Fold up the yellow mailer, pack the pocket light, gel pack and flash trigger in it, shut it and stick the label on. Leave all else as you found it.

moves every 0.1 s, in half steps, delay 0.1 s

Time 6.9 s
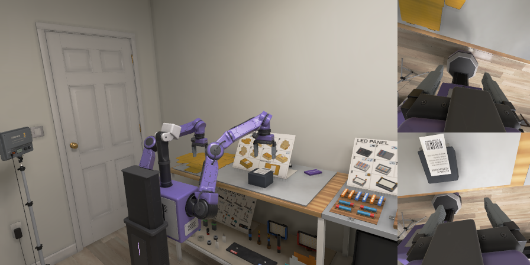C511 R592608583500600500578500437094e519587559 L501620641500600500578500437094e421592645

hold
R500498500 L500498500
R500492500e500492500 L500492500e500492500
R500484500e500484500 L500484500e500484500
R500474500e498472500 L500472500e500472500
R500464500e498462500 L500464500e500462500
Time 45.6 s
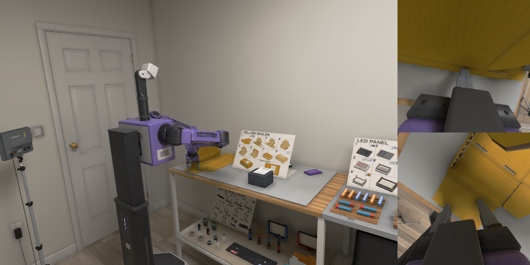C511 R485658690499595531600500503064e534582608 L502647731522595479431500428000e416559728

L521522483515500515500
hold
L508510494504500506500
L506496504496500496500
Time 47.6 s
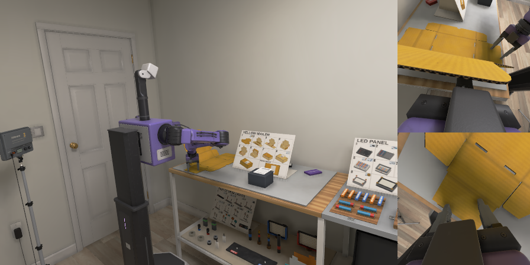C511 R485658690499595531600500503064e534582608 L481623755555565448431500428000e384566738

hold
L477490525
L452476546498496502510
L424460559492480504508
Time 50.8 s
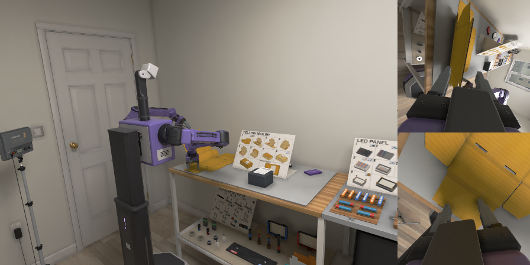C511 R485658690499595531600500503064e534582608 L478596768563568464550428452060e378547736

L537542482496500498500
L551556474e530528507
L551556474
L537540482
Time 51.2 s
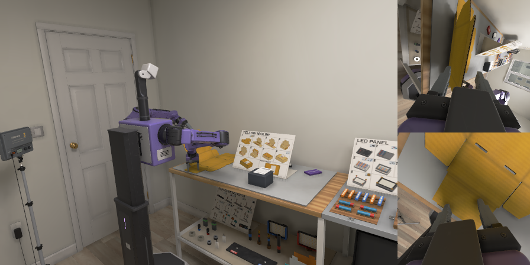C511 R485658690499595531600500503064e534582608 L483602765564567462549427453060e381549736

hold
hold
L502504502500500500470
L502504502
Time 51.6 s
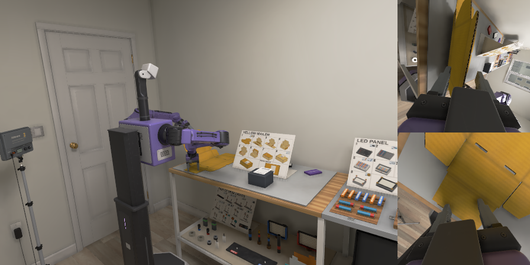C511 R485658690499595531600500503064e534582608 L486605763564567463549427453060e384552737

hold
hold
L502502502500500500486
hold
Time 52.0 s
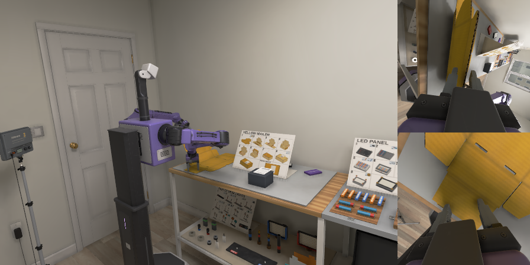C511 R485658690499595531600500503064e534582608 L486605763564567462549427453017e384552737

L502502502500500500484
hold
hold
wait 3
L504500500508500508500
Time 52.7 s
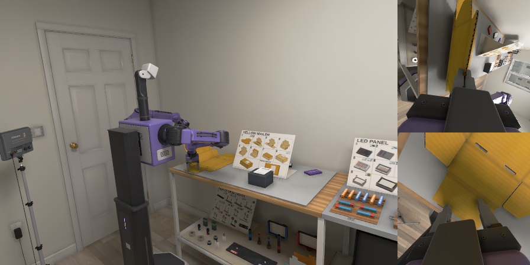C511 R485658690499595531600500503064e534582608 L486605763564567463549427452007e384552737

L506498498517500517500
L508496496523500525500
L510494496527500529500
L508494498527500531500
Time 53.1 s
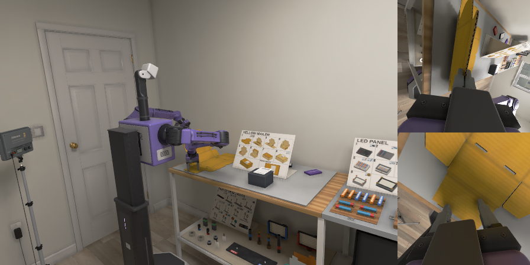C511 R485658690499595531600500503064e534582608 L487605762557577470556438446006e387546735

L508494498527500531500
L510496496529500533500
L512496494531500535500
L512496492533502537500
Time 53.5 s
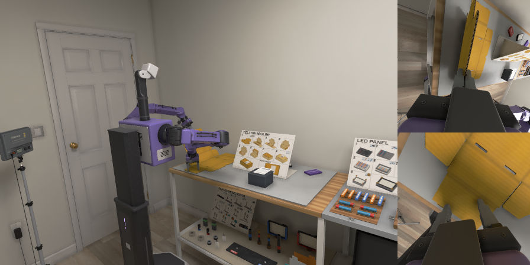C511 R485658690499595531600500503064e534582608 L488604761545588482564454439007e391540732

L514498491533502537500
L514498491533500537500
L514498491533500537500
L514500491533500537500
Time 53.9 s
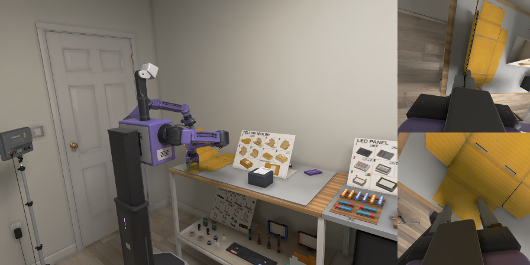C511 R485658690499595532600500503064e534582608 L490603759527596499571479432007e400532726

L514502491533500537500e572484451
L514504491534500539500
L516506491533500537500
L516508491533500537500
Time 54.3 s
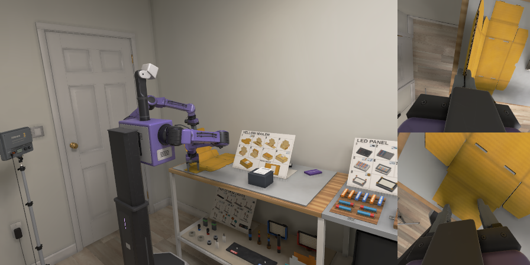C511 R485658690499595532600500503064e534582608 L492602757508598517572506431007e411528718

L516508489533500537500
L514510491534500539500
L514512491534500539500
L514514493536500539500
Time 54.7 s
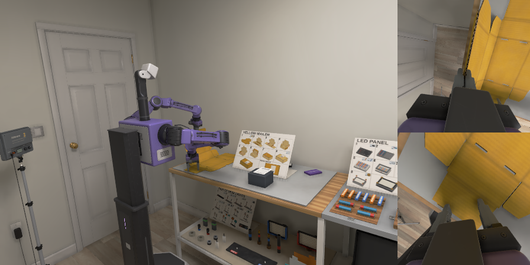C511 R485658690499595532600500503064e534582608 L494602755489593535568532435007e423529709

L512514494531500535500
L506512500515500517500
L500508506496500496500
L494506512479500479500
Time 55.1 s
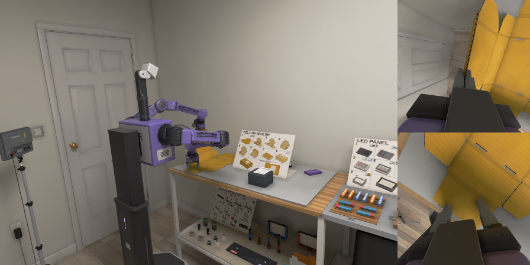C511 R485658690499595532600500503064e534582608 L495603754475584548562552441007e433535700

L491502514471500469500e440468550
L492500512469500467500
L494498512469500467500
L494498512469500469500
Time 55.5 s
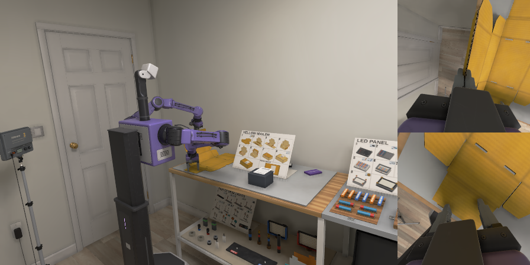C511 R485658690499595531600500503064e534582608 L493603756489593535568533435007e426530706

L492500512469500469500
L492500512471500469500
L494500510471500469500
L494500510471500469500
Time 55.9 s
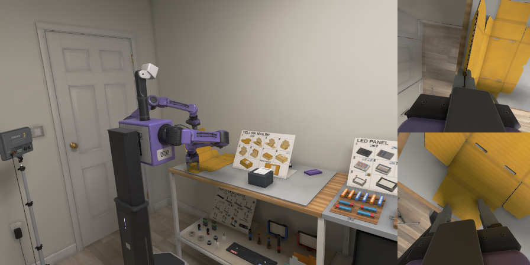C511 R485658690499595531600500503064e534582608 L492602757505598520572510431006e416528714

L494500510471500471519
L496500508479498479500
L498500506
hold
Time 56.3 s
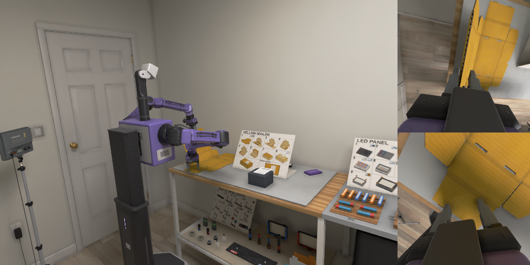C511 R485658690499595531600500503064e534582608 L491602758520598506572490431025e407529721

L502500502498500498525
hold
hold
hold
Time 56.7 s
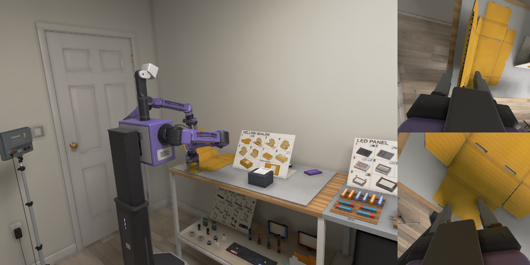C511 R485658690499595531600500503064e534582608 L491602758521598504572488431050e405529722

hold
L500494502
L498486502
L498486502
hold
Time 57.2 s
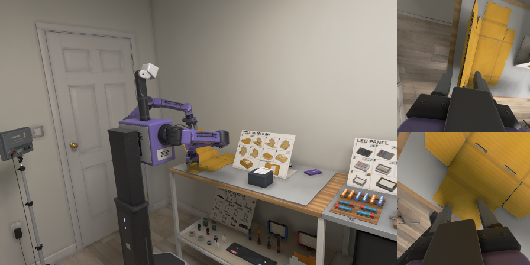C511 R485658690499595531600500503064e534582608 L491600758521598504572488431050e405529722

hold
hold
R500496500e500502498 L496504506
R506472496498502500504e506488492 L492506510498500500478
R533446473494510502500e519468465 L490506508
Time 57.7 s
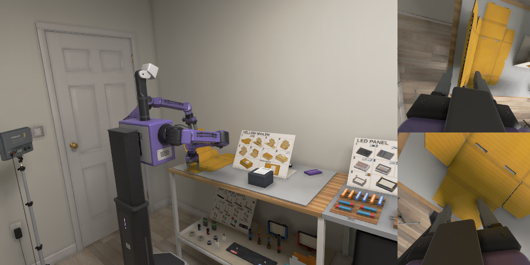C511 R485658690499595531600500503064e534582608 L490600758521598504572488431050e405528721

R564422447492520504503e531446433 L494502504498500500465
R587414424488528504500e534438411 L496500498500500500500
R599414416488534504504e532438395 L500498498500500500486
R603414414486536503500e524446391
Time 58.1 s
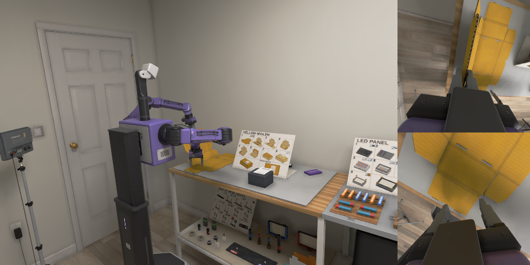C511 R494647682500596527600502493075e538576600 L489600759521598503572487431005e404529722

R603412414486536503503 L502504500500500500500e496504504
R603410414486536503500 L502504500
R603410414488536500503
R601408414490536500500
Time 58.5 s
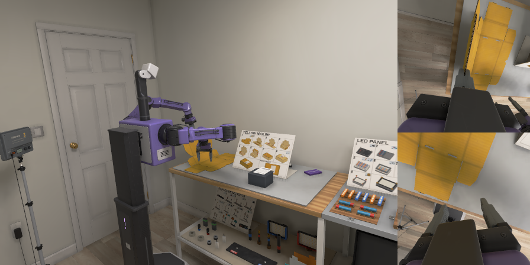C511 R510633668503598521596502473081e541567583 L489600759521598504572487431002e403529722

R599408414490536500504
R599406412492536500500
R597406412492536500504e476484407
R595404412494534500500e473490413 L500504500
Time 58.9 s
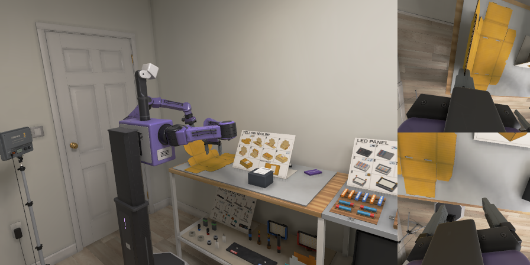C511 R526618655507599515589501455089e539561566 L489600759521598504572487431002e403529722

R595404412494536500505e473496423
R597406412496536500500
R593414416496536502500
R568438437498526502500
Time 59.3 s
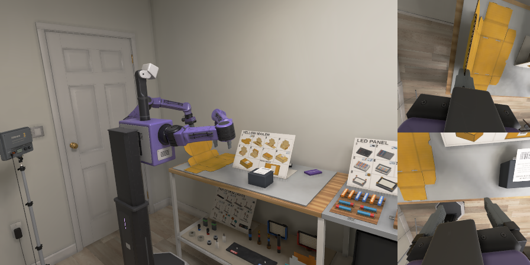C511 R540603641509599512579500439094e534560552 L489600759521598504572487431002e403529722

R541464462
R515486485
L502504500
hold
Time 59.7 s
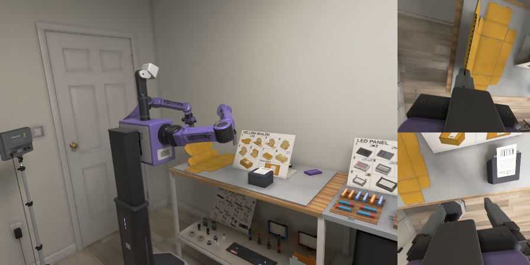C511 R547597634509599511573501432094e532560547 L489600759521598504572487431002e403529722

hold
R502500500500502500500
L502498500
L502470500
L500436502500502500500
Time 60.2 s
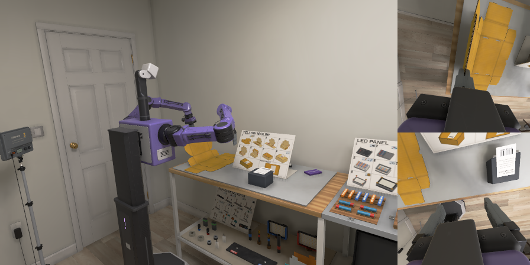C511 R547597634509599510573500431094e532560547 L489600759521598504572488431002e403529722

L492404506500512500500
L480396511500526500500
L469420519500548498500
L461454524500568498500
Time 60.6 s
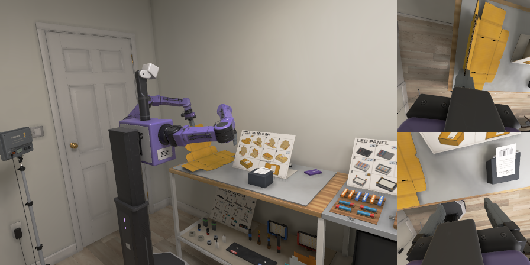C511 R547597634509599510573500431094e532560547 L488589760520598502568488428002e402526721

L469484517500584498500e479532529
L484498501500592498500e493536524
L507500474500594498500e513534516
L530500445500594498500
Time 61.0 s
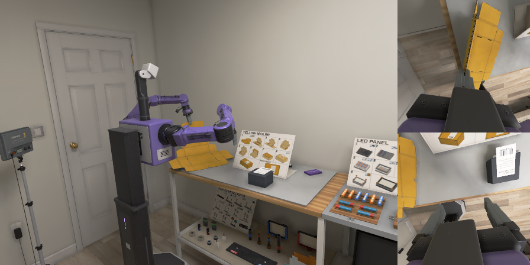C511 R547597635509599510573500431094e532560547 L483583763520598493533487406002e399530725

L555498412500592498500
L575500385500592498500
L592500356500592500500
L602500336500592500500
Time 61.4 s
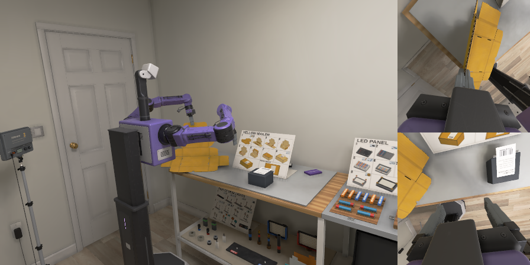C511 R547597635509599510573500431094e532560547 L490583752514598485482487402002e406533724

L595500334500582500500e590518448
L582502353500568498500e580518449
L571510417506544492500e561522464
L563520485511524486500
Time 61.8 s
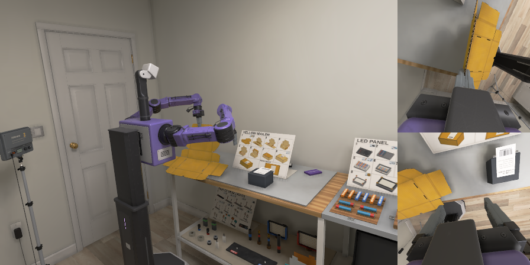C511 R547597634509599510573500431094e532560547 L505583726505598481440488421002e421535716

L557534536517508481500
L552546554521502479500
L544550550521498479500
L536548539519500481500
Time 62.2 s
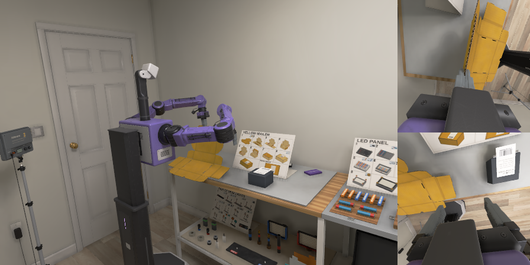C511 R547597635509599510573500431094e532560547 L514587726511598486431498428002e427539712

L521542525515498485500
L511534516
L502524510
L500512506502500498500
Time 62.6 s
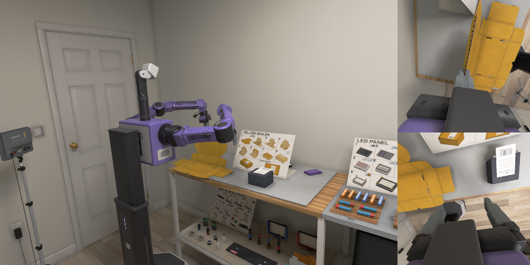C511 R547597634509599511573500431094e532560547 L519595730519598495431510428002e427541713

hold
hold
hold
hold
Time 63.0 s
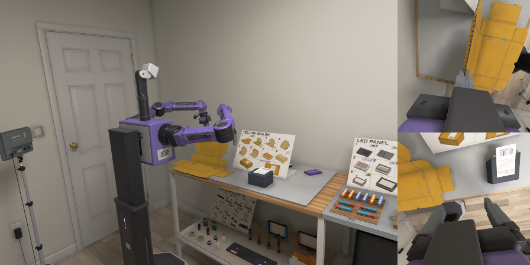C511 R547597634509599510573500431094e532560547 L519596731520598496432511428002e426541714

hold
hold
L496498498
hold
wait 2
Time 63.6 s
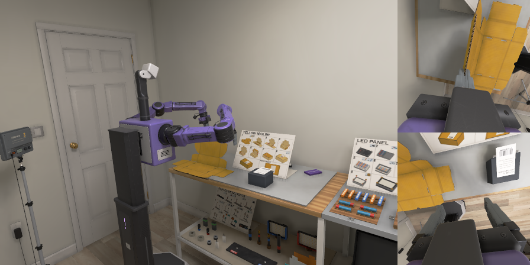C511 R547597634509599510573500431094e532560547 L519596731520598496432511428002e426541714

hold
R477522515498482498500 L500498500500500500528
R455542530496464496500 L500498500500500500540
R436562543496450494500 L500498500500500500540
R428566549496446494500 L498496500500500500522
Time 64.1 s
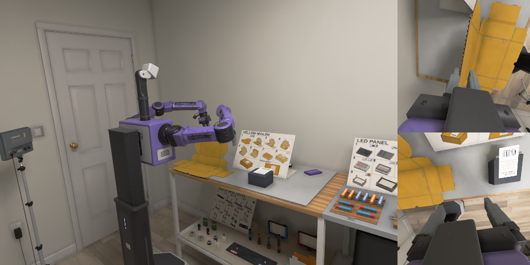C511 R545600636509599510577499437094e532560548 L519596731520598496432511428038e426541714

R426568549496444494500 L494476502
R426568549496444494500 L490454500
R426568547496442494500e520508557 L486434503
R426568547496442494500e521514563 L482436499500500500490
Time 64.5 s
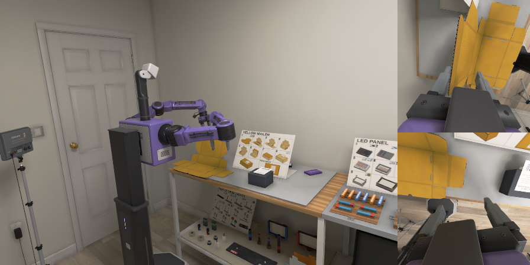C511 R534610644510599510593495462094e535560555 L518593731520598496432511428060e425539714

R426568549496444494500 L474490489500500498500
R424568549496444494500 L463556473500500496488e445488538
R426568551496444494500 L454612462498500496500e438502551
R426570551496444492500 L450636458498500494490
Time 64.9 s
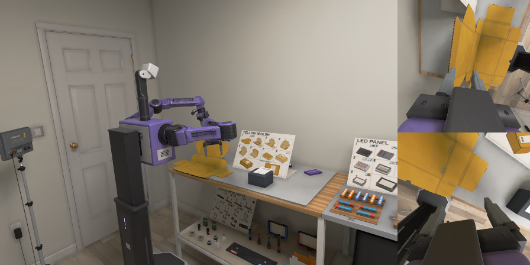C511 R522621651510599510599491493094e538562565 L515589730521598497432512428040e421535716

R426570549496444492500 L448642454498502494500
R426570549496444494500e506532588 L450644452498502494490e471510525
R426568547496444494500 L450644452498502494500e473526529
R426568549496444494500 L450642452498500494490e481534527
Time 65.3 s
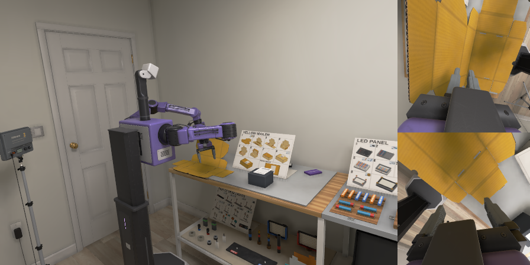C511 R509634661510599510595487527094e541567583 L506614722524597496432514428020e412537723

R428568549496442494500 L448644454
R428568551496442494500 L448644454498500494490
R428568549496444494500 L448644454
R430564545498446494500e475544583 L452634454498502494500e514538507
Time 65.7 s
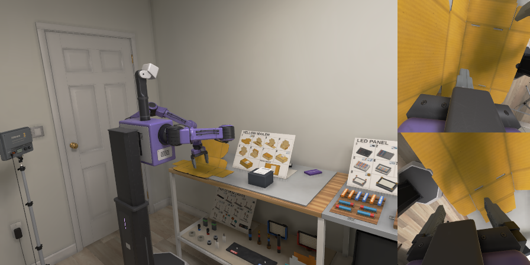C511 R499643667510599510584486553094e539571594 L499634716527596495432515428000e410542726

R449546534498462494500 L465598465
R471526519500478496500 L479554479
R490510508 L492520492
hold
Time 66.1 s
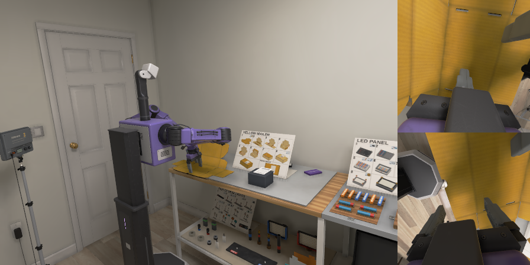C511 R490652673511599511568485571094e536576605 L493652710529596494432516428000e412547727

hold
hold
R500510502 L498516508
R500518506 L498530512
